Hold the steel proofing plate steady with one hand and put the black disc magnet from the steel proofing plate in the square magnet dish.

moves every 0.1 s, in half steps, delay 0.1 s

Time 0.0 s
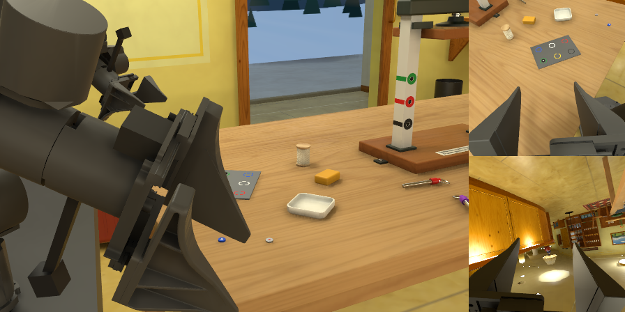C518 R500543325591541497511482598075 L454545501576555465456504410075

hold
R499502517499496502500 L507502498502504497500
R498504546498492503500 L516506495508512493500
R498510579495486506500 L529510492514522488500
R495516605494480508500 L537510491521530483500
R494520619493476510500 L544512491523534480500
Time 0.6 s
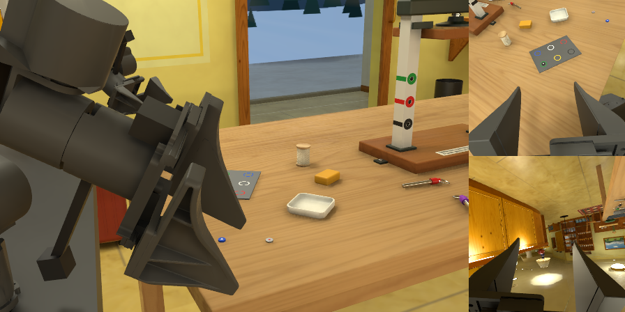C518 R500545342590544505501486599075 L460547499575552459443518420075

R493520621490474510500 L546514490524536478500
R493518621490474510500 L547516488524536478500
R494512616490474507500 L544514488523536480500
R496508618492472507500 L543514487525536481500
R494510619491472508500 L543516487523536480500
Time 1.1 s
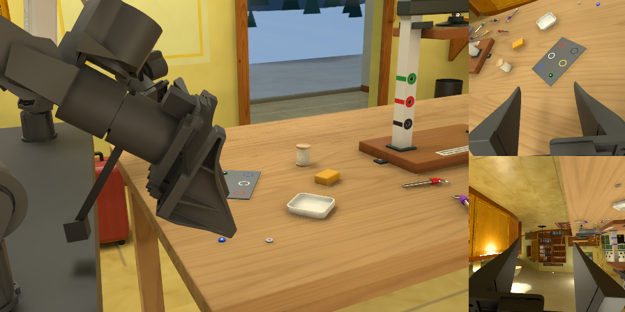C518 R499549369584551518484492598075 L471550496570549448429541443075

R493514621490472510500 L541518486523536480500
R493516621490472510460 L540518488523536480460
R494518619490472510460 L541518486523536480460
R493522621489472511460 L541522486523538480460
R493522621489472511500 L540524488525538481460
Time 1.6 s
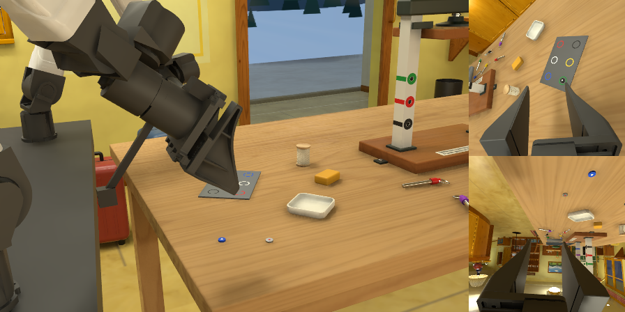C518 R498552399575558531464496593026 L481554493561549438426563477033

R490522621489472511500 L540524488523536483467
R490522618487472510500 L540524488525536481500
R489528610487474510500 L537526488523536483500
R488530607487476510500 L537526491523536483500
R487532609487474510500 L539526489523536480500
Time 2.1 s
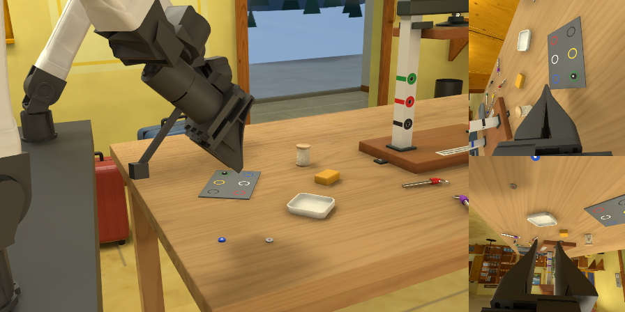C518 R497557429562566543444499583026 L491560491550553431436576513000

R490530611487474510500 L537528491523536480500
R492530612487476510500 L536530490523536483500
R492532612488476509500 L534532491523536483500
R490536611488474509500 L533534490525538481500
R492540610488476509500 L530536493522536481500
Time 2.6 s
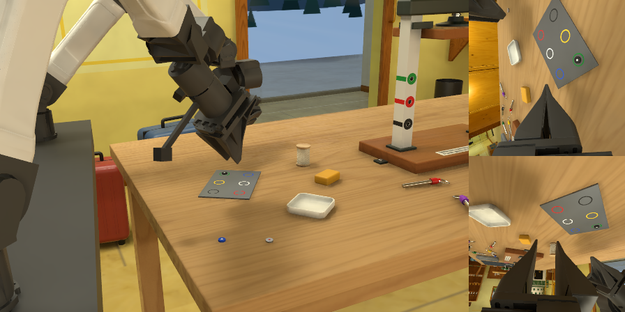C518 R496563458547573549428500569026 L501567489538560429459579545000

R496544610488478509500 L528538493521532483500
R495544602490482507500 L525538494518526486500
R494544584492486507500 L520534493514520491500
R492538560492490507500 L516528495510516493500
R492532540 L511522496
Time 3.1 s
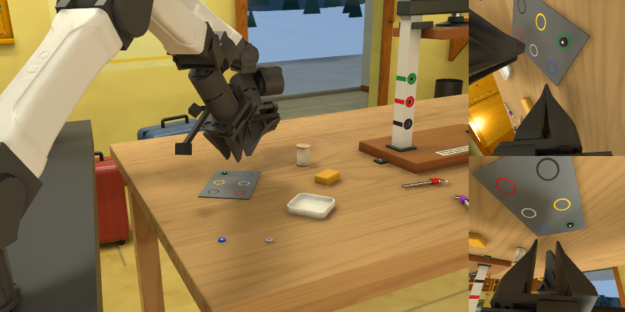C518 R495571482536578551419499558026 L507575487531566431480575563000

R493524522494496501500 L505514496504506498500
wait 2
L500504500
hold
R492508507 L496508489497500498500
R482510517500498500500 L490512477495498494500
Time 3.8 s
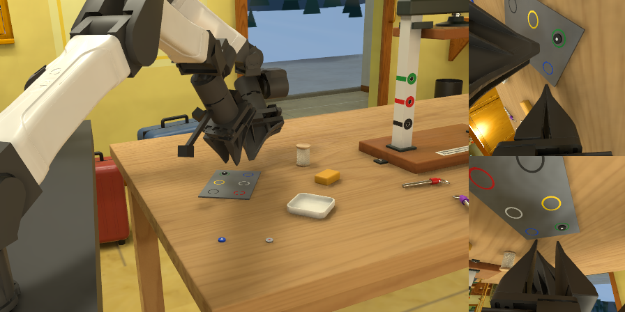C518 R494574485535579551418500557026 L508576487531566431483575564000

R477516520 L484518475493498492500
R479524517500500497500 L491516483493498492500
R487526510500500497500 L498518496
R494524505 L497524500502500497500
R498516503 L496524502504500501500
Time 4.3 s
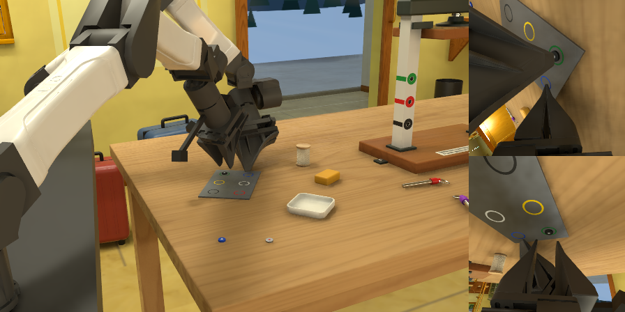C518 R490577489536578551417501556026 L505581484534562429485578561000

L494520501
R500508500
hold
R496508499500500500500
R498506499 L489528504506500505500
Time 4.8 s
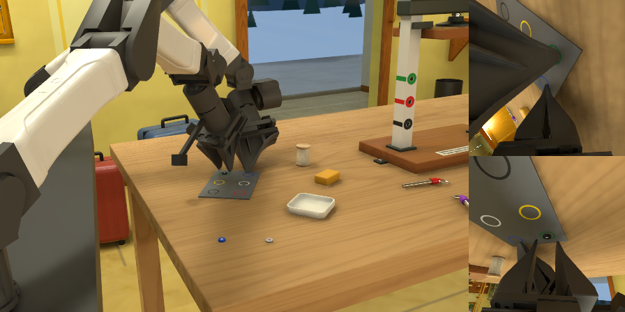C518 R491578489536578552417500556026 L506581483535562429485578561000

R501504496500500500500 L486538509512500507500
R497504498 L479550514516500509500
R495510494497500500500 L474562521520500510500
R495508494496500502500 L474564518521502511500
R499508492496500502474 L472564517
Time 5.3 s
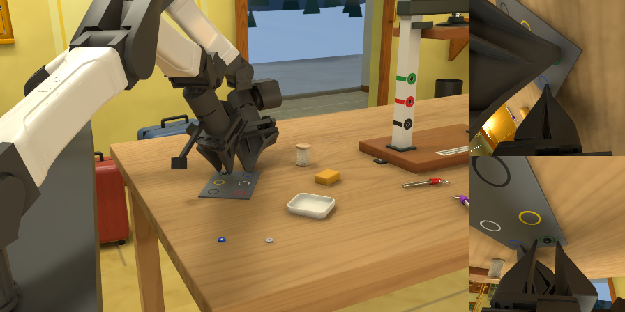C518 R490580488535578551417501556026 L506582483535562430486577562000

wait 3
R498508496
hold
hold
R499498502507500510500
R500488507514500521500
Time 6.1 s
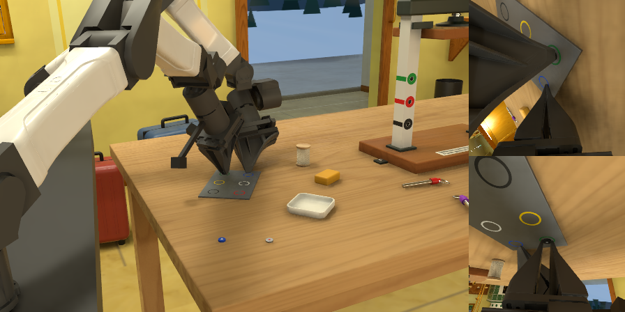C518 R491579488534578552417499556011 L506582484535562430485577562000

R496470512514498521500
R500448510509500512500
R517440491503502502500
R537442468501504498500
R559454442500506497500
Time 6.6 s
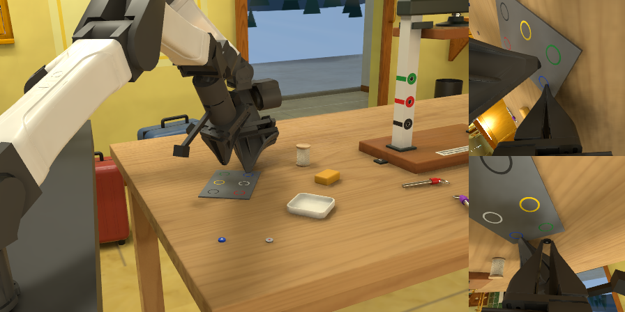C518 R493571486527579555418488557011 L506582484535562430485577562000

R570468425498508496500
R574480413496508495500
R571488414495506494500
R569496417495506496500
R570500418495506496500
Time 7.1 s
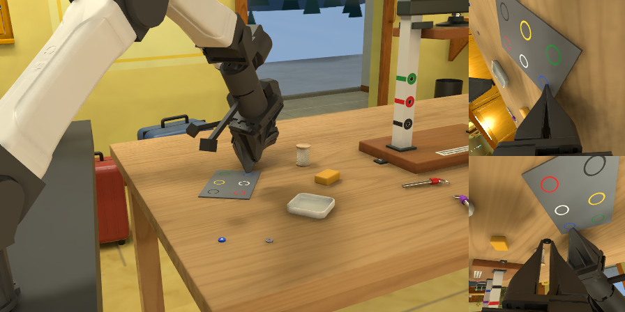C518 R513568464534580550422494563011 L505582484535562430485577562000

R570504418496506495500
R570508418496506495500
R564510426496506495500
R556512437496504495500
R539512452498504496500
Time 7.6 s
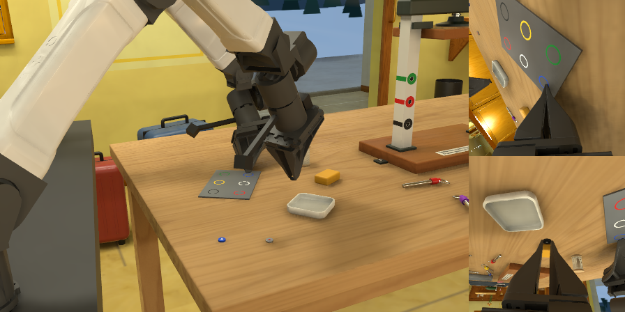C518 R529571446540580545425500566011 L505582484535562430485577562000

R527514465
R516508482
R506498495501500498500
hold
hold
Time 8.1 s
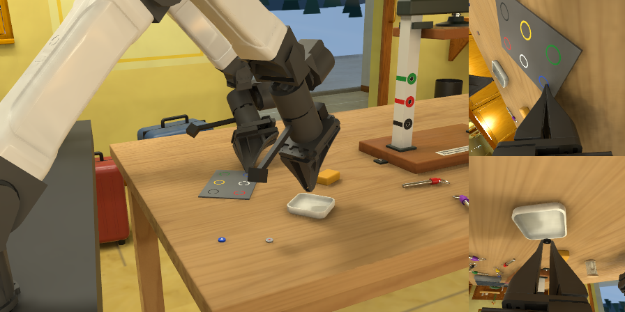C518 R531573442541580544426500567011 L505582484535562430485577562000

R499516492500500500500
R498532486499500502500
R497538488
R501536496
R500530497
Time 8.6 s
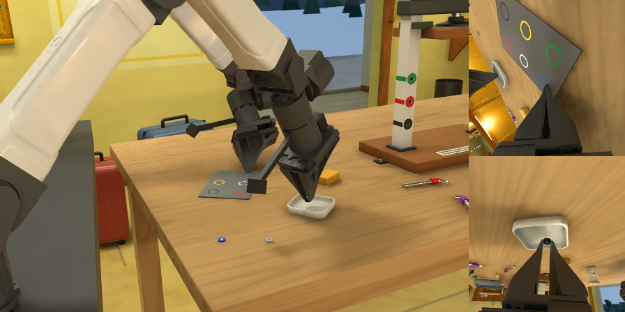C518 R531579441541580544426500567011 L505582484535562430485577562000

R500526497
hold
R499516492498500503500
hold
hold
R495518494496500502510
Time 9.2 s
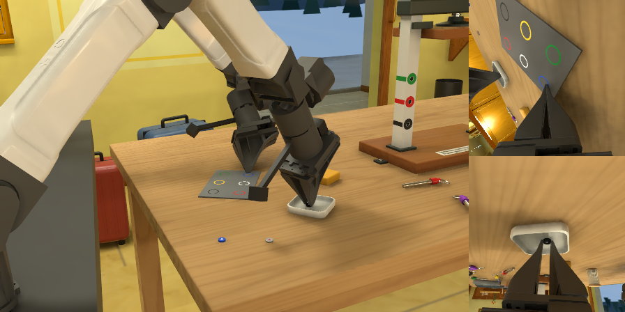C518 R531580441541579545426500567011 L505582484535562430485577562000

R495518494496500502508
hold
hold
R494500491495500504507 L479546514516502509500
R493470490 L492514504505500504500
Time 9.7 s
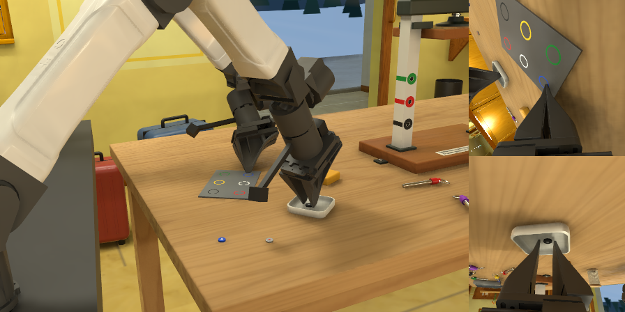C518 R531580441541580544426500567025 L505582484535562430485577562000

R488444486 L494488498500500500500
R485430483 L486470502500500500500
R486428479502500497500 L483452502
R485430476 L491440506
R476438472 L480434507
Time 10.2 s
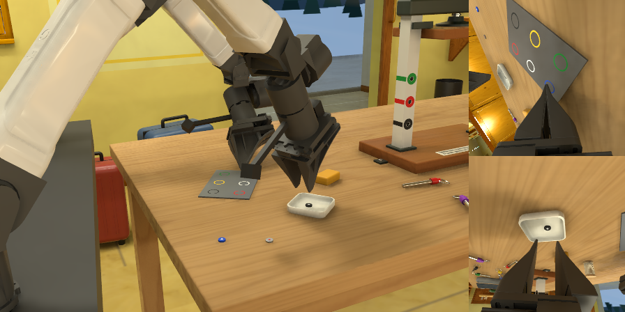C518 R528567437540581543426500567026 L502576483534561428484579560000

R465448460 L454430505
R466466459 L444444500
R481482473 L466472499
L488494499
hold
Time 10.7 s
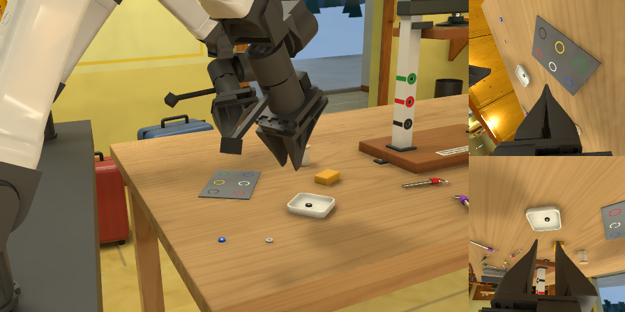C518 R521559430540581543426500567026 L494564483535561429485578561000

R502496497
hold
L499498502
hold
hold
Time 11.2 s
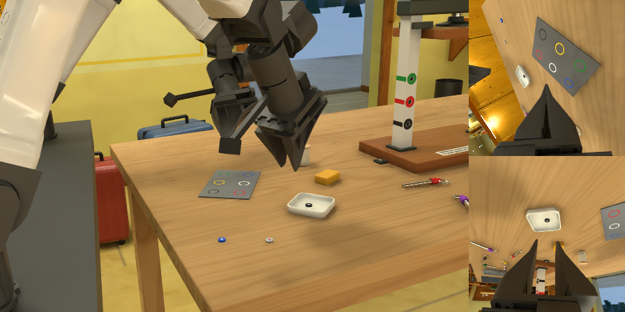C518 R521559430540581543426500567026 L494563483535561429485578561000

hold
hold
hold
hold
hold
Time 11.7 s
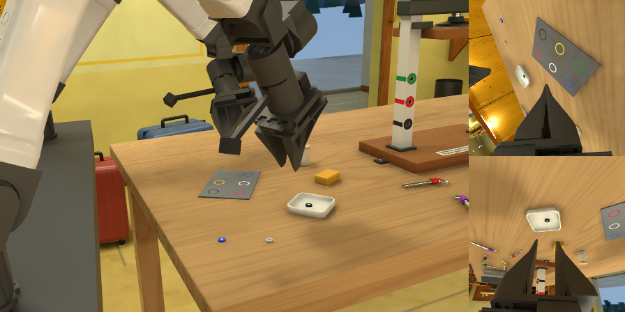C518 R521559430540581543426500567026 L494564483535561429485578561000

done
